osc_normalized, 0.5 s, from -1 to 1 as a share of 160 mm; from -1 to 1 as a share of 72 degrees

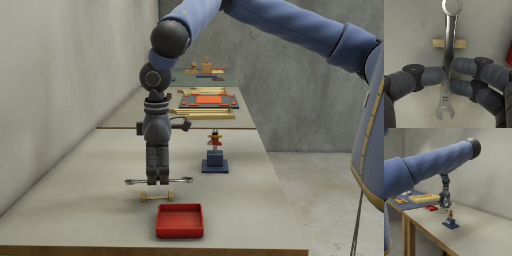R 696 190 47, 0 -1 -100, -23 97 -1, 6, tips 0 -16 159, 15 13 160, -15 13 160. Base. Camera 447 1229 440, 15 -96 -23, -99 -15 -1

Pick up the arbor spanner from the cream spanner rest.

[0.000, -0.002, 0.030, 0.000, 0.000, 0.000, 1.00, 0.000, 0.000, 0.000, 0.000, 0.000, 0.000, 0.000, 0.000, 0.000, 0.000, 0.000, 0.000]
